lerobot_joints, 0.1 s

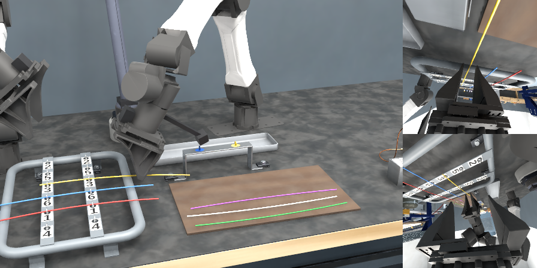R joints -6 -35 126 82 51 -73, 198 -241 993, 16 61 -78, -94 34 7, 75. L joints 52 20 101 36 68 -41, 288 -49 892, -7 -51 -86, 99 -13 -1, 26. Camera 1214 -282 1377, -86 34 -39, 37 93 -2
{"right_j1.pos": -6.3, "right_j2.pos": -34.7, "right_j3.pos": 126.0, "right_j4.pos": 81.8, "right_j5.pos": 51.4, "right_j6.pos": -72.8, "right_grip.pos": 100, "left_j1.pos": 51.8, "left_j2.pos": 20.3, "left_j3.pos": 100.6, "left_j4.pos": 36.4, "left_j5.pos": 68.2, "left_j6.pos": -40.9, "left_grip.pos": 34}

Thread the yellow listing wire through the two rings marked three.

{"right_j1.pos": -6.3, "right_j2.pos": -34.7, "right_j3.pos": 126.0, "right_j4.pos": 81.8, "right_j5.pos": 51.4, "right_j6.pos": -72.8, "right_grip.pos": 100, "left_j1.pos": 51.8, "left_j2.pos": 20.3, "left_j3.pos": 100.6, "left_j4.pos": 36.4, "left_j5.pos": 68.2, "left_j6.pos": -40.9, "left_grip.pos": 40}
